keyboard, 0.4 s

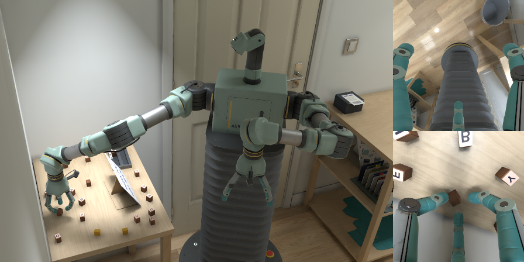R -496 1314 1377, 0 100 0, 31 0 -95, 37, tips 0 -27 147, 23 13 146, -23 13 147. L 204 1003 1144, 0 100 0, -93 0 -37, 142, tips 0 82 147, 71 -41 147, -71 -41 147. Base. Camera 1361, 2 56 83, 100 -4 0

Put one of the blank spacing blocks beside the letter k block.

R> f15 e1
